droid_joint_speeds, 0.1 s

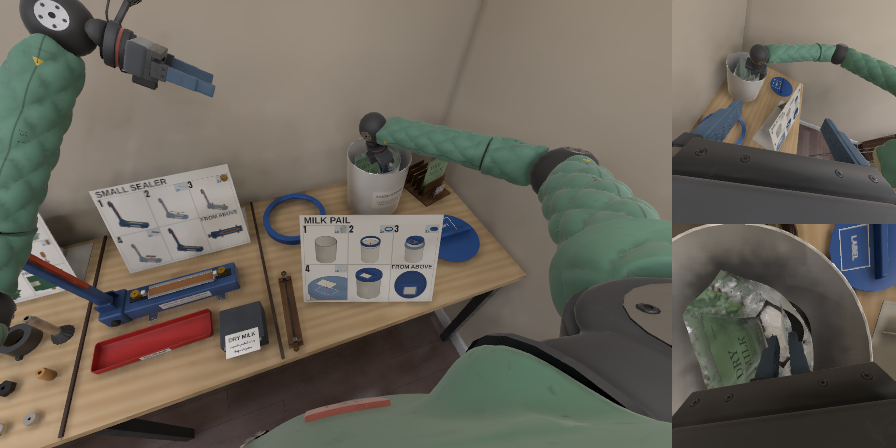R joints 58 51 -72 85 -127 91 120, 844 -478 200, 3 -34 -94, -100 -6 0, 14. L joints 56 29 -34 106 -79 82 -17, 747 16 631, -10 -85 -52, -97 -3 22, 110. Torso joints 924. Base. Head -20 50. Camera 140 -29 878, 60 -22 -77, -34 -94 0

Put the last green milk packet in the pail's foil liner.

[0.16, 0.11, 0.06, 0.19, 0.12, 0.23, -0.02, 0.87, 0.00, 0.00, 0.00, 0.00, 0.00, 0.00, 0.00, 0.00, 0.001, 0.000, 0.000, 0.00, 0.00, 0.00]
